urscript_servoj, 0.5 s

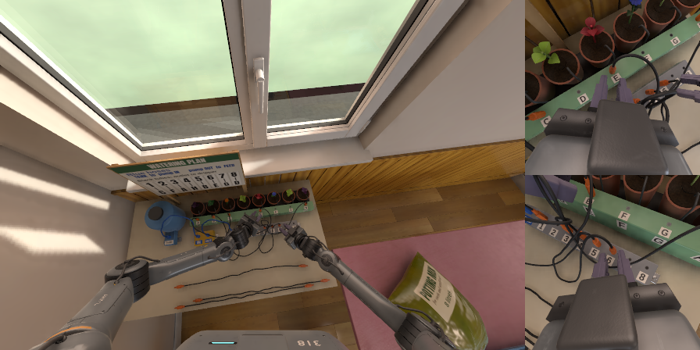R joints -9 31 -45 87 -5 -15 17, 333 -111 79, 49 46 -74, 69 -73 0, 20. L joints 19 27 -84 83 16 -34 42, 394 30 102, 58 -32 -75, -54 -84 -6, 20. Torso joints 767. Base. Head 0 66. Camera 219 0 1016, 41 0 -91, 0 -100 0
servoj([-0.1590, 0.5437, -0.7872, 1.5151, -0.0924, -0.2657, 0.2918]) # right
rq_move(199) # right
servoj([0.3286, 0.4711, -1.4661, 1.4500, 0.2870, -0.5966, 0.7365]) # left
rq_move(200) # left
set_torso([0.767])
set_base([0.000, 0.000, 0.0000])
set_head([0.0003, 1.1535])

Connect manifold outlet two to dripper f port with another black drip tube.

servoj([-0.1345, 0.6890, -0.7802, 1.8164, -0.2935, -0.6143, 0.3415]) # right
servoj([0.3414, 0.6853, -1.4493, 1.8675, 0.0795, -0.8917, 0.7114]) # left
set_base([0.000, 0.000, 0.0004])
